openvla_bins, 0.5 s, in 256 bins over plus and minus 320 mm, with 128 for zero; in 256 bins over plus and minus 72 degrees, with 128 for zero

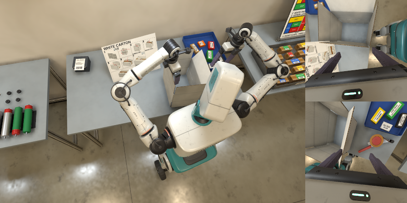R 434 -249 1144, -20 48 85, 92 -22 34, 110. L 110 -169 1039, 10 28 95, 40 87 -30, 128. Base. Camera 1264, 1 -42 -91

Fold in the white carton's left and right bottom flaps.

89 109 96 137 90 86 220 150 131 131 128 128 128 255 128 128 128
